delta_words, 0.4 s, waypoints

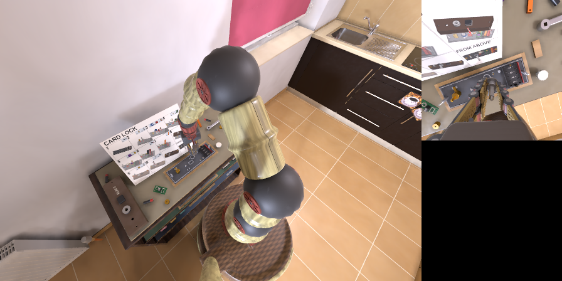R -97 795 444, 1 100 0, 91 -1 41, 21. Base. Camera 901, 0 84 54, 100 0 0

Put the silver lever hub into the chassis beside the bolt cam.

R left 40 down 9 near 50 tipnear 1 ccw 22 close 9 B500500500
